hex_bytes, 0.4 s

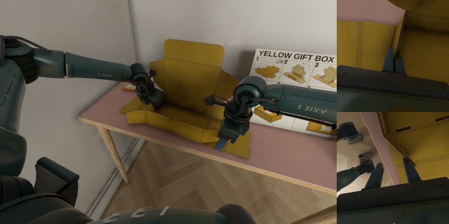R 178 386 293, -8 100 5, 45 -1 89, 46. L -59 404 518, 22 91 35, 85 0 -53, 2. Base. Head 24 41. Camera 436, 0 65 76, 100 0 0

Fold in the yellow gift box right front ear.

9D687F82D7FD7FF80778F800800800800800800FFF800800800800800
